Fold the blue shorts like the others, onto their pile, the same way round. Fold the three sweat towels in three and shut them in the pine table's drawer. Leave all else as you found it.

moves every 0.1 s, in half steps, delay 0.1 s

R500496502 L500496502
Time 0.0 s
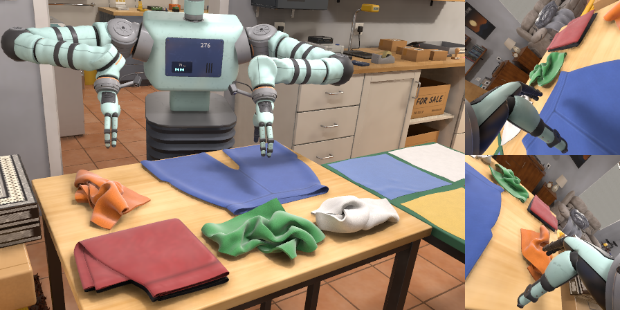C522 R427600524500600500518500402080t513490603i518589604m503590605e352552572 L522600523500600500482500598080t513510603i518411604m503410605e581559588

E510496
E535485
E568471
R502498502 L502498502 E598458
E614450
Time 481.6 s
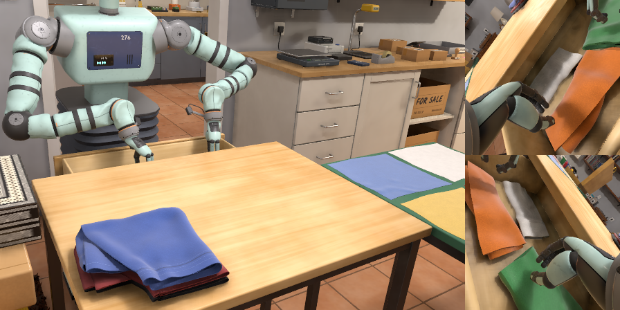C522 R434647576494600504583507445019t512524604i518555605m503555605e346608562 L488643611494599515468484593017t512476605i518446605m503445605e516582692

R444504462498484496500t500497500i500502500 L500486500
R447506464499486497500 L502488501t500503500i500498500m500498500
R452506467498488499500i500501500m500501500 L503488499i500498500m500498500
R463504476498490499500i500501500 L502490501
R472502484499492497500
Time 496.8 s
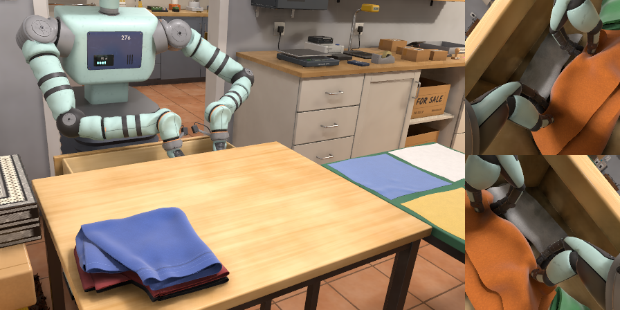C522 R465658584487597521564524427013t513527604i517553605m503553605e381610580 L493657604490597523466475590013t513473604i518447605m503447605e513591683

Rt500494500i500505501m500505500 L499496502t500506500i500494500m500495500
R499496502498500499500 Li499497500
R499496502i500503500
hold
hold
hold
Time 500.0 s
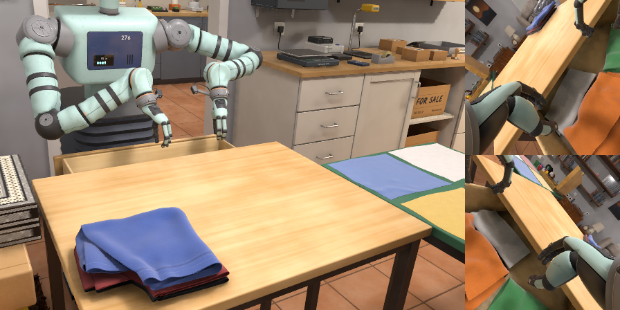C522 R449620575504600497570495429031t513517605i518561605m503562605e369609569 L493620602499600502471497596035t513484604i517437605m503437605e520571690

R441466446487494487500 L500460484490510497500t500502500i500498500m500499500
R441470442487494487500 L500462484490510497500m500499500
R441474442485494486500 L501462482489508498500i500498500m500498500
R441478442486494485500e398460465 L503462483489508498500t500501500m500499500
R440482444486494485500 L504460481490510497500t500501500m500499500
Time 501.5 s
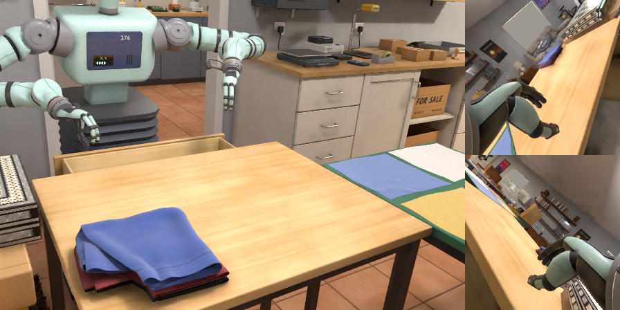C522 R409607533544583467567445450031t513517605i518561605m503562605e300582561 L499592587501598479495521598043t512489604i518433605m503433605e522559689

hold
hold
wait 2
B500502500
B499510500
B497522500
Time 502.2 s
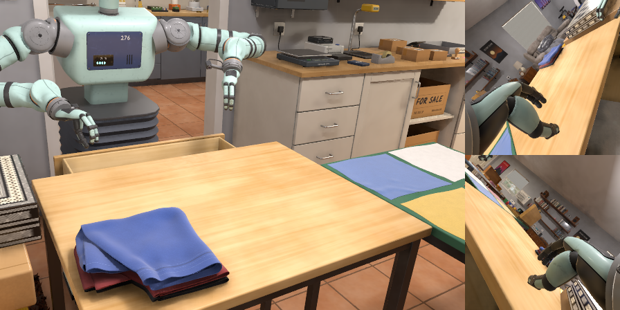C522 R409607533545583467566444450031t513517605i518561605m503562605e300582561 L499592587501598479495521598043t512489604i518433605m503433605e523559689

B496533500
B495543500
B494552500
B494558500
B493562499
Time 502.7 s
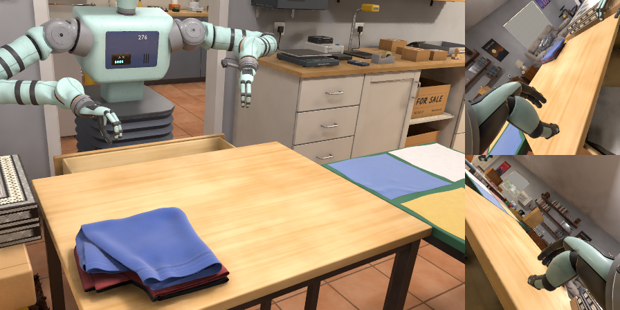C522 R425607545545583467566444450031t513517605i518561605m503562605e316582573 L515592599501598479495521598043t512489604i518433605m503433605e538559701

B493564499
B493564500
B493561500
B493557500
B494551500
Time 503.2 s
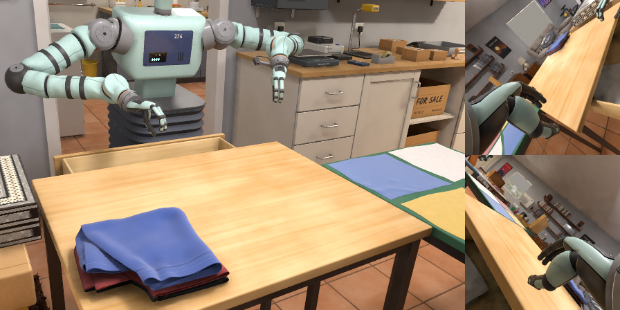C522 R452607566545583466566444450031t513517605i518561605m503562605e342582594 L543592620500598479495521598043t512489604i518433605m503433605e566559721

B495543500
B497532500
B498521500
B499510500
hold
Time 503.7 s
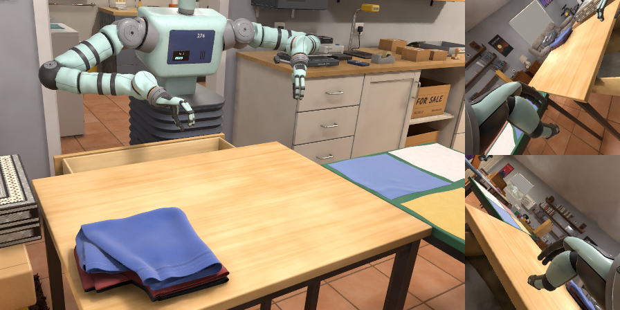C522 R470607579544583466566444450031t513517605i518561605m503562605e359581607 L560592633500598479495521598043t512489604i518433605m503433605e583559734

hold
hold
hold
R486498512498498496500
R464502521493498491500
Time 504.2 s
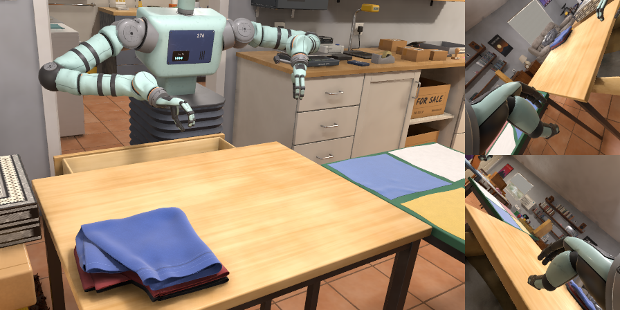C522 R469607579545583466566444450031t513517605i518561605m503562605e360582607 L560592633501598479495521598043t512489604i518433605m503433605e583559734

R446506529491498488500
R437510535489496484500
R436514541488496481500
R438514542487496483500
R440516543487496483500
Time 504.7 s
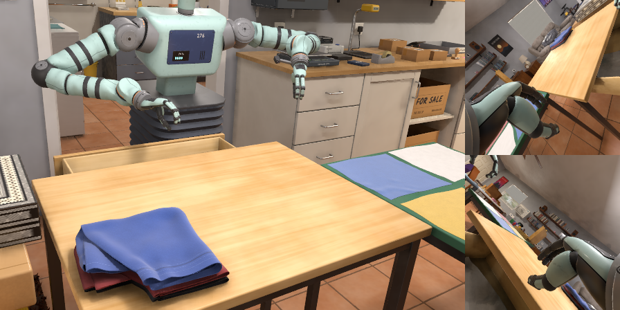C522 R456609587556574462560432457031t513517605i518561605m503562605e345585627 L560592633501598479495521598043t512489604i518433605m503433605e583559734

R443518545487496483500
R443520545487496483500
R445522546489498484500
R447524550490500485500
R448524553491500488500e571524644
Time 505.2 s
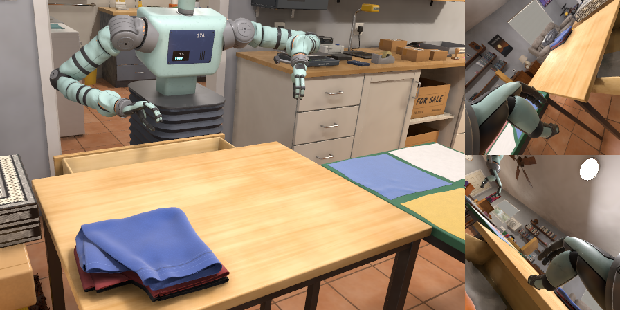C522 R441614599567560456550420468031t513517605i518561605m503562605e346599673 L560592633500598479495521598043t512489604i518433605m503433605e583559734

R448524560492504490500e562498627
R450524566495506492500i500499500m500499500e553480608
R452526565495506492500e545472589
R458530559495506492500t500501500i500501500m501500500e531472565
R470534543499510495500i500499500m500499500e522480538
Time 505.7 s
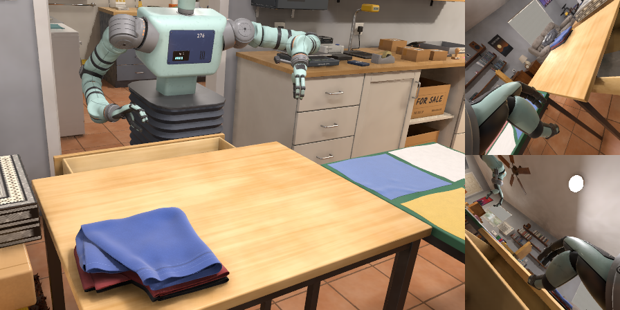C522 R427621615570551450542414472031t513517605i518561605m503561605e361598706 L560592633500598479495521598043t512489604i518433605m503433605e583559734

R483540525501512494500i500501500m500499500e516492524
R494546515505518496500i500499500e516500512
R498552508508524498500i500501500e521504512
R501554505509524501500i500499500e523508509
R504552505509522501500e520510505
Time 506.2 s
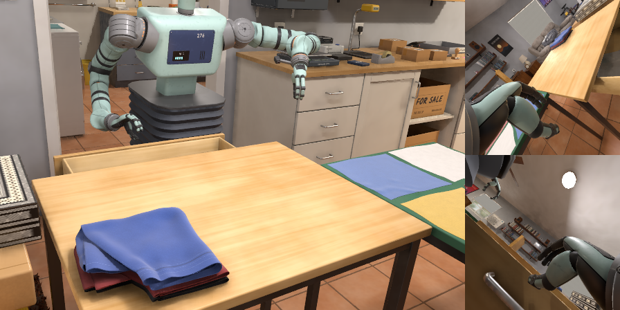C522 R423633621564549441533413464030t513518605i518561605m503560605e367596713 L560592633500598479495521598043t512489604i518433605m503433605e583559734

R504544505507516500500e515510502
R502532504506512501500e508508498
R499516502
hold
hold
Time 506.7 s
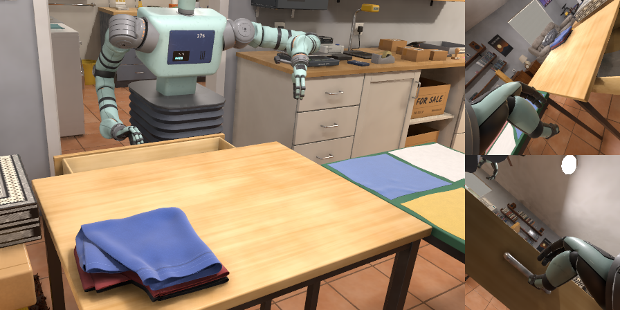C522 R424644622555552435528415455029t513518605i518560605m503560605e370598713 L560592633500598479495521598043t512489604i518433605m503433605e583559734

hold
R502502497t500503500i500499500m500499500
R508506491t501507499i500497500m500498500e496512484
R511510486t500501500i501500500m500499500e493516477
R513512482t500505499i500497500m500498500e492518474
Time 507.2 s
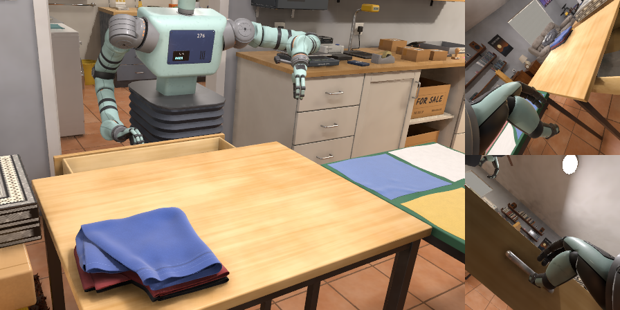C522 R425645620555553435528415455024t513522604i518559605m504559605e370599712 L560592633500598479495521598043t512489604i518433605m503433605e583559734

R513512482t500498500i500499500m500499500e494518475
R511510486t500499500e498516480
R509508489e501512487
R507506492
hold
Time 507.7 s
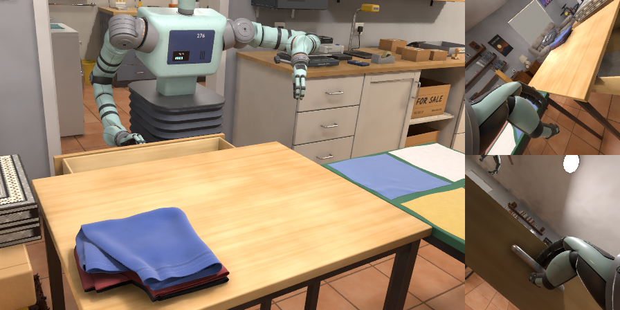C522 R429649616555553435528415455023t513522604i518557605m504558605e369604706 L560592633500598479495521598043t512489604i518433605m503433605e583559734

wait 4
R499498502
hold
hold
Rt500501500i500498500m500497500
Rt500502500m500499500
Rt501511498i500493499m500496499
Rt500501500i500500501m500499500
Rt500507498i500495499m500497499
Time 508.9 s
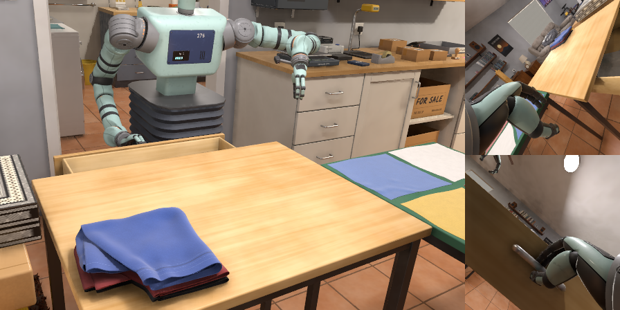C522 R429649616555553435528415455015t513527603i518553605m504555605e369604706 L560592633500598479495521598043t512489604i518433605m503433605e583559734

Rt499497501i500501500m500500501
Rt499499501i500498500m500498500
Rt500498501m500501500
Rt501509498i500493498m500497499
Rt500501500i500499500m500498500
Rt500504499i500497499m500499500
Rt500508497i499495498m500498499
Rt501514495i499491496m500497498
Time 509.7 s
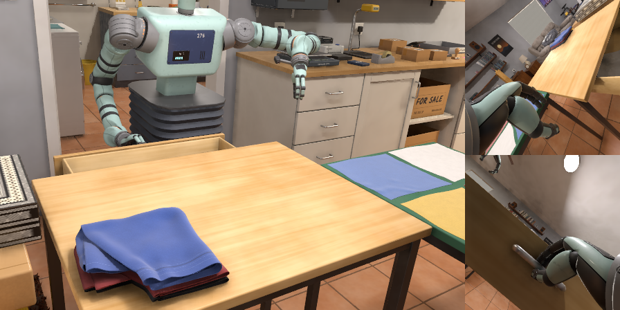C522 R429649616555553435528415455009t513529603i518550605m504552604e369604706 L560592633500598479495521598043t512489604i518433605m503433605e583559734

Rt503521491i499485494m500494497
Rt503524489i499483493m500494498
Rm500494498
Rt503525488i501483492m500494498
Ri503482492m501494498
Rm501493498
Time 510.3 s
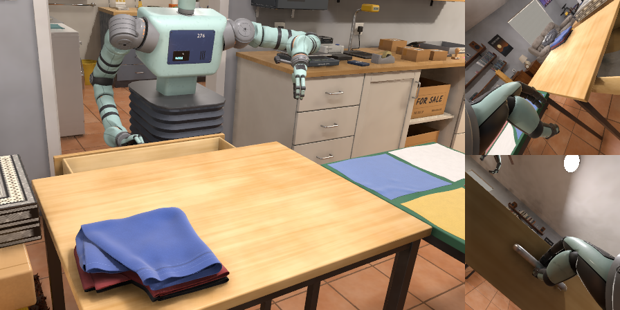C522 R429649616555553435528415455004t513531603i514548604m503549603e370605705 L560592633500598479495521598043t512489604i518433605m503433605e583559734

Rt503525488
hold
R499492502t503524488i499486494m500498499
R502492497
R506492490
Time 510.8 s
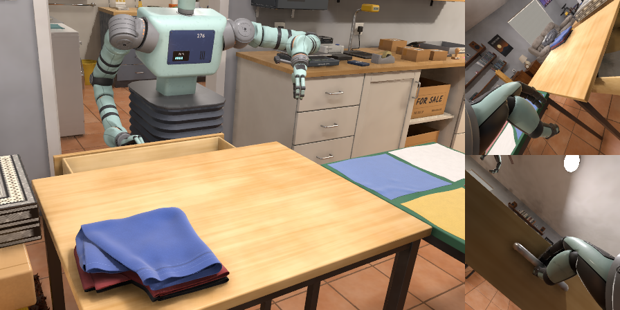C522 R429650615555553435528415455000t513533603i515543603m504544603e370605705 L560592633501598479495521598043t512489604i518433605m503433605e583559734

R511492481t503524487i502489494
R515492474t503526487i502489494m500497499
R517492471
R517490471
R516490472i500488494
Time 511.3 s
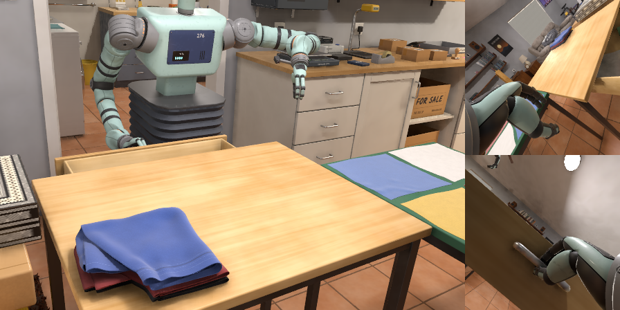C522 R433650609555553435528415455000t512533603i516540602m504541601e371609701 L560592633501598479495521598043t512489604i518433605m503433605e583559734

R516490472
R516490472
R516490472t504526487
R515490474500500500500i498490494
R515492474
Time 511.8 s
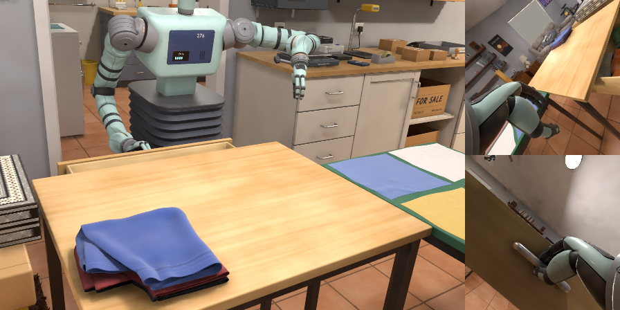C522 R438650601555552435528415455000t512533603i518539602m504541601e374614695 L560592632501598479495521598043t512489604i518433605m503433605e583559734

R515492474
R515490474
R516490472
R516490472
R515492474
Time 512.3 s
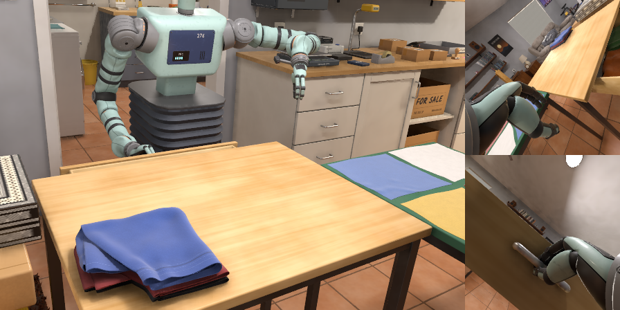C522 R443650593556552435528415455000t513533603i518539602m504541601e376618688 L560592632501598479495521598043t512489604i518433605m503433605e583559734

R515490474
R515490474
R515490474
R516490472
R516490472
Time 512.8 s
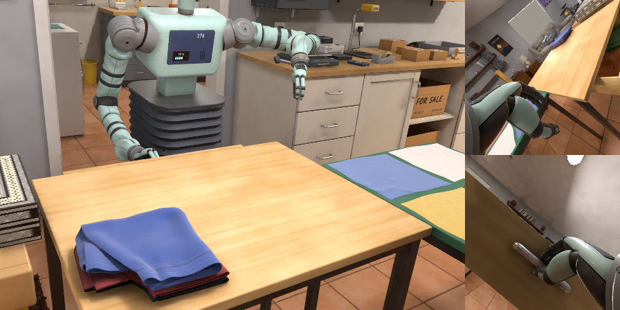C522 R448650585556552435527415455000t512532603i518539602m504541601e379621681 L560592632501598479495521598043t512489604i518433605m503433605e583559734

R515490474
R515490474
R515490474
R515490474
R514490476
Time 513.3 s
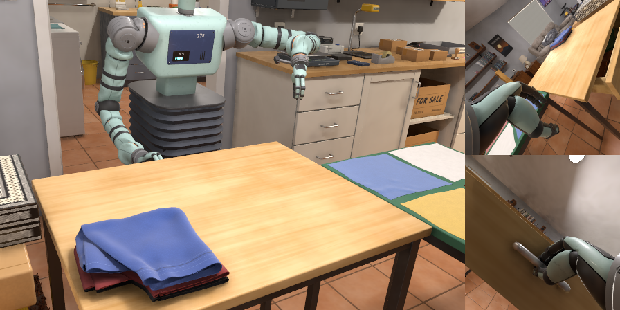C522 R452650577556552435528415455000t512532603i518539602m504541601e383624674 L560592632501598479495521598043t512489604i518433605m503433605e583559734

R512490479
R509490484
R506490490
hold
hold
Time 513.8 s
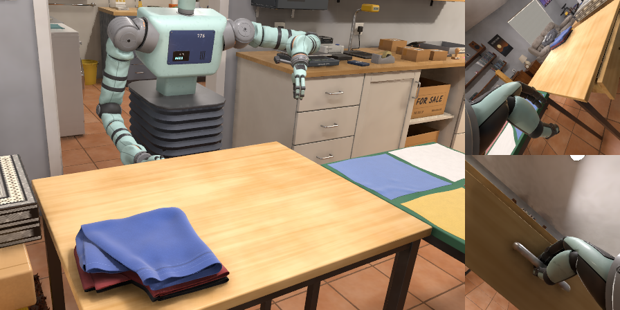C522 R455650571555552435528415455000t512532603i518539602m504541601e386626668 L560592632501598479495521598043t512489604i518433605m503433605e583559734

hold
R500490500
R501492498
R503492495
R504492493
R502492492
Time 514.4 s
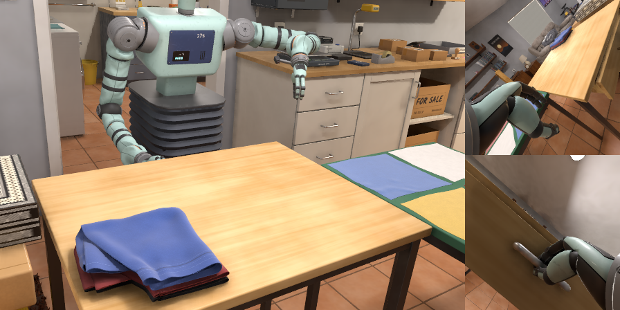C522 R456650570556552435527415455000t512533603i518539602m504541601e387626667 L560592632501598479495521598043t512489604i518433605m503433605e583559734

R502492492
R505492491
R505492491
R504492493
R503492495
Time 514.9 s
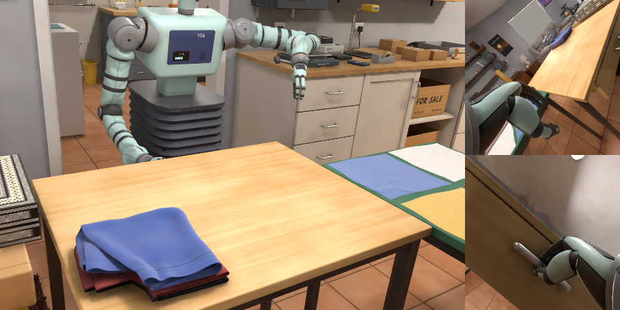C522 R458650568556552435527415455000t512533603i518539602m504541601e388626664 L560592632501598479495521598043t512489604i518433605m503433605e583559734

R500492496
R499492497
R501492498
hold
hold
Rt503520491i499493497
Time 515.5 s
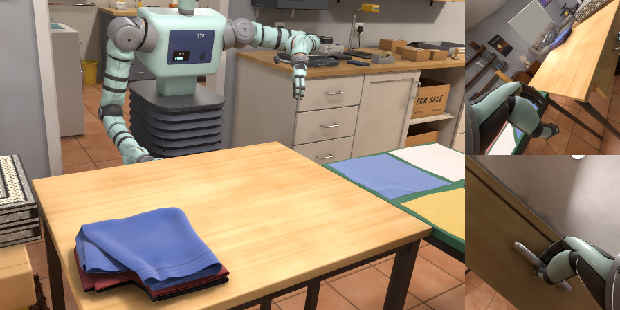C522 R458650566556552435527415455000t512533603i518538602m504541601e389627663 L560592633501598479495521598043t512489604i518433605m503433605e583559734

Rt501507498i499498499
R497492501t500499500i500501500m500501500
Ri499502500m500502500
R497496505t500503499i500501500m500501500
Rt500503499i500501500m500501500
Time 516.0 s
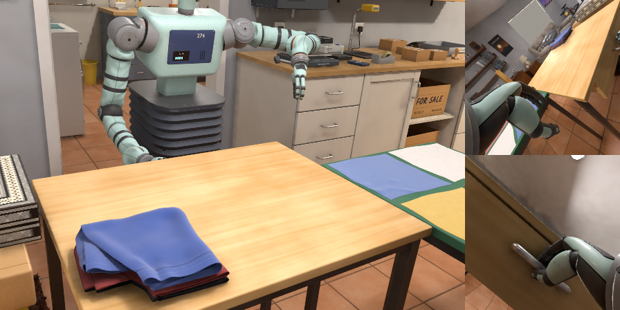C522 R458649566556552435527415455000t512528604i518539602m504542601e389626663 L560592633500598479495521598043t512489604i518433605m503433605e583559734

R494498506t500501499i500503500m500503500
R494498506t501496499i500510502m500509502
R496498507t501498500i501509503m500507503
R495498509t501492501i500513503m500511503
R495498509t500496501i499508502m500507502
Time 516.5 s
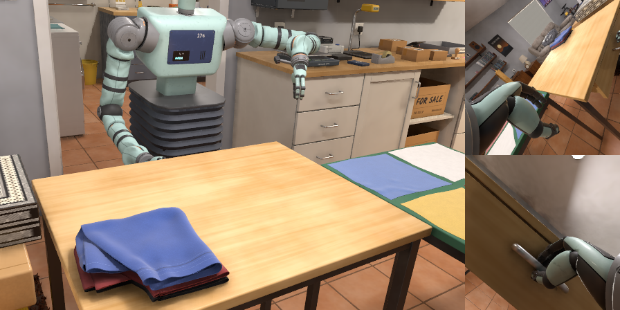C522 R458649568555552435528415455011t513525603i519548604m504549603e388626664 L560592633500598479495521598043t512489604i518433605m503433605e583559734

R496498507t500494501i499510501m499509501
R494498506t500496500m499506501
Ri500505500
R498496503m500502500
hold
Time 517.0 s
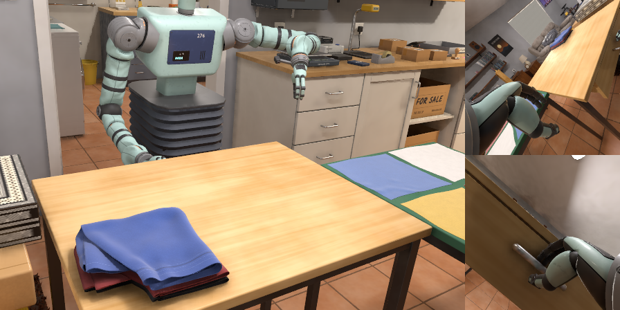C522 R457649569555552435528415455028t513519604i518560605m503560605e387626665 L560592633500598479495521598043t512489604i518433605m503433605e583559734

hold
R490490508t500498500i500502500m500502500 Lt500502500i500498500m500498500
R483484518t500497500i500503500m500503500 Li500497500m500497500
R478478526t500495500i500504500m500505500 Lt500505500i500495500m500495500
R473474530t500497500i500502500m500503500 Lt500502500i500498500m500498500
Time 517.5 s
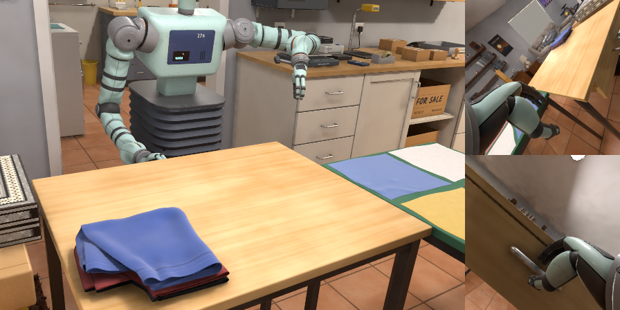C522 R455647572555553435528415455033t512517604i518563605m503562605e385625667 L560592633500598479495521598047t512490604i518431605m503431605e583559734

R472472532501500498500t500494500i500505500m500506500 Lt500506500i500495500m500495500
R471474529501498498500t500497500i500503500m500502500 L496496502t500503500i500498500m500498500
R473476526t500493500i500507500m500507500 L495496504t500506500i500494500m500494500
R473476526501498498500t500498500i500502500m500502500 L494496506t500502500i500498500m500497500
R473476526t500493500i500507500m500506500 L495496509t500505500i500495500m500494500
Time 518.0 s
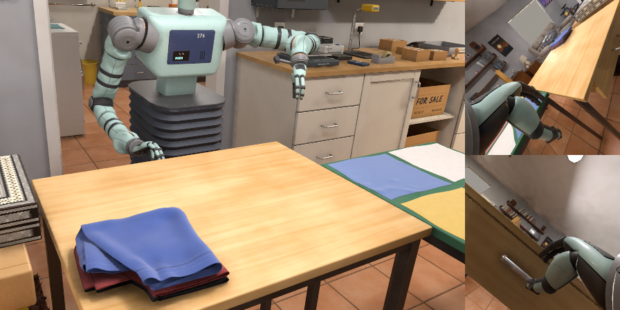C522 R447641580556553436528416454047t512510604i518569605m503569605e377622675 L559592633501598479495521598059t512497605i518424606m503425605e583559735

R474476524501498498500t500498500i500502500m500501500 L495496509i500497500m500497500
R475478522t500493500i500507500m500506500 L492498509t501506500i500494500m500495500
R475478522503498499500t500498500i500502500m500502500 L491498511t501503500i500497500m500497500
R475478522t500493500i500506500m500507500 L492496514t500505500i500495500m500495500
R476480521501498498500t500498500i500502500m500502500 L491496516t500503500i500497500
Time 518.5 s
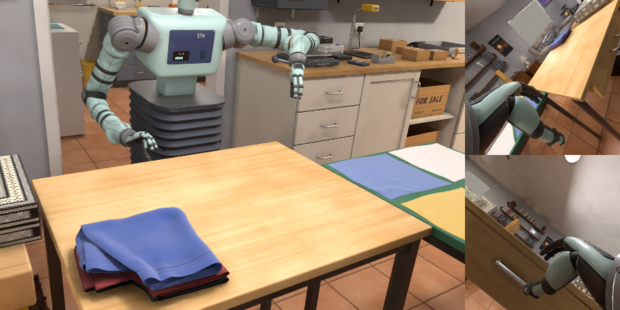C522 R441635586557554439528417453058t512504604i518575606m503575605e368616681 L558592636501598479495521598072t513503605i518418606m503419605e583557736

R477482519t501493500i500507500m500507500 L490498517t500504500i500496500m500495500
R478482517501498498500t501498500i500502500m500502500 L488496516
R480484514t500493500i500507500m500507500 L489496514t500504499i500497499m500496500
R482486510501498498500t500497500i500502500m500503500 L489496514
R486490508t500493499i500506499m500508500 L492496514t500503499i500496499m501497500
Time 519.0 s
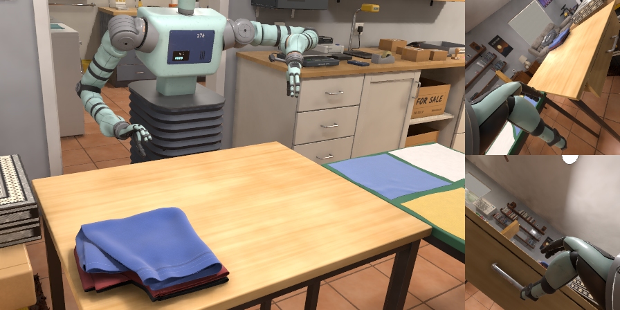C522 R435631591559554440528417452075t513496605i518584606m503582605e362611685 L555592640501598479495521598080t513508604i518414605m503412605e582555740

R490492506500498500500t500494499i500504499m500507500 L494498510
hold
hold
L499496502
hold
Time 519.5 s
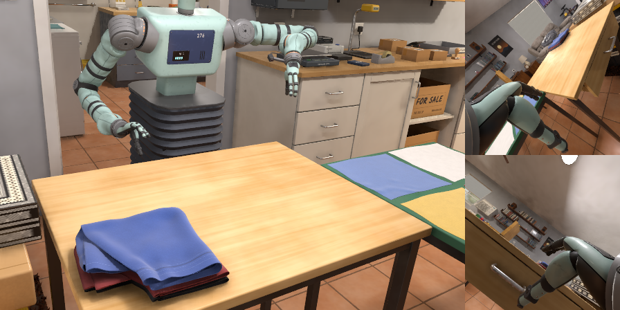C522 R433630591560555441529417452080t512490603i518588605m503590605e359609685 L555592641500598479495521598080t513511603i518411604m504410606e582553741

hold
hold
hold
hold
hold
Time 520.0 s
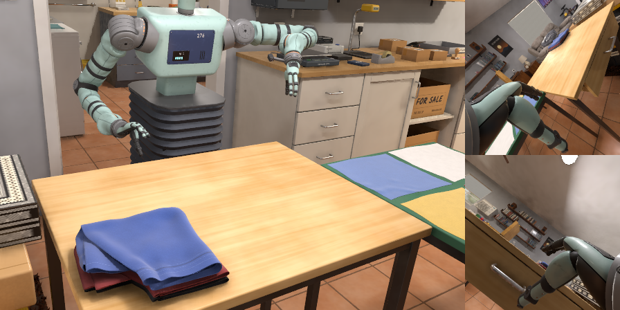C522 R433630591559555441529417452080t512489603i518588605m503590605e359609685 L555592641500598479495521598080t513511603i518411604m504410606e582553742

hold
hold
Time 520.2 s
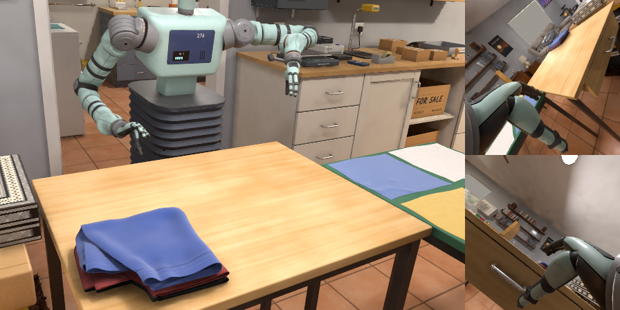C522 R433630591559555441529417452080t512489603i518588605m503590605e359609685 L555592641500598479495521598080t513511603i518411604m504410606e582553742

hold
hold
hold
hold
hold
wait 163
done
